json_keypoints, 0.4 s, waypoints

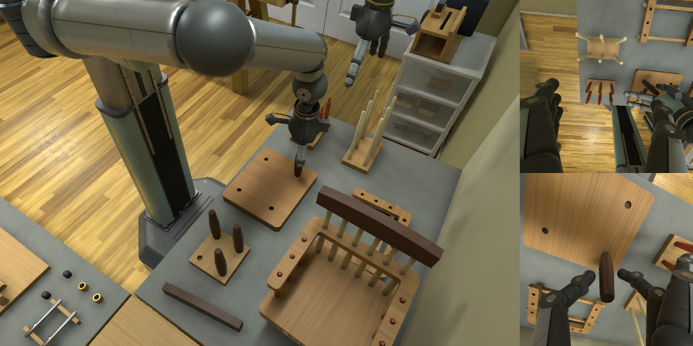R 458 50 118, 0 2 -100, -43 90 2, 31, tips 0 -25 145, 23 99 132, 0 24 146, -23 99 132. L 513 227 316, 0 0 -100, 0 -100 0, 126, tips 0 76 145, 23 -74 147, 0 -74 147, -23 -74 147. Base. Camera 694 -522 823, -33 52 -79, 84 54 0
{"right": {"points": [458.3, 47.5, 237.9, 468.8, 26.5, 117.5, 446.9, 72.7, 118.4], "thumb": [0.0, -25.1, 145.0], "index": [23.0, 98.9, 132.5], "middle": [0.0, 23.7, 146.3], "ring": [-23.0, 98.9, 132.5]}, "left": {"points": [512.9, 227.0, 436.3, 512.7, 153.8, 316.3, 512.6, 299.9, 316.2], "thumb": [0.0, 75.7, 144.9], "index": [23.0, -74.0, 146.6], "middle": [0.0, -74.0, 146.6], "ring": [-23.0, -74.0, 146.6]}, "base": [0.0, 0.0, 0.000]}

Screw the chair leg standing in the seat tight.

{"right": {"points": [458.9, 48.0, 235.9, 482.4, 42.3, 115.6, 433.3, 56.9, 116.2], "thumb": [0.0, -25.0, 145.1], "index": [23.0, 103.4, 129.1], "middle": [0.0, 24.5, 146.2], "ring": [-23.0, 103.3, 129.2]}, "left": {"points": [512.5, 226.1, 436.9, 512.4, 152.9, 317.0, 512.3, 299.0, 316.9]}, "base": [-0.3, 0.7, 0.000]}
